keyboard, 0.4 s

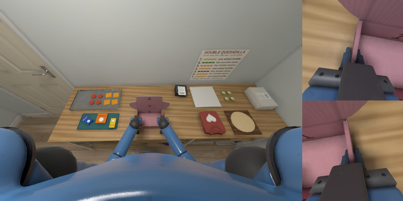R 102 882 371, 5 83 55, 100 -6 0, 15. L -131 882 370, -6 83 55, 100 6 2, 15. Base. Head 0 57. Camera 909, 0 84 55, 100 0 0

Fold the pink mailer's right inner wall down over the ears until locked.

R> a3 r13 j3 z44 L> d2 r11 s1 l4 z47
